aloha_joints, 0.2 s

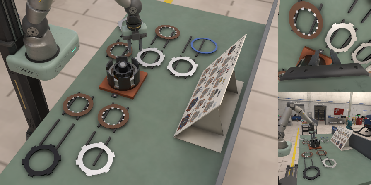R joints -23 21 -3 116 -4 42 80, 468 143 89, 4 -6 -100, 84 55 0, 38. Torso joints 520. Base. Camera 1011 -1057 1178, -28 63 -73, 92 39 -1
[-0.397, 0.374, -0.051, 2.018, -0.071, 0.732, 1.392, 0.35, 0.520, 0.000, 0.000, 0.000]

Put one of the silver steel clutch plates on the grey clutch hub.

[-0.397, 0.433, -0.029, 1.996, -0.010, 0.710, 1.418, 0.35, 0.520, 0.000, 0.000, 0.000]
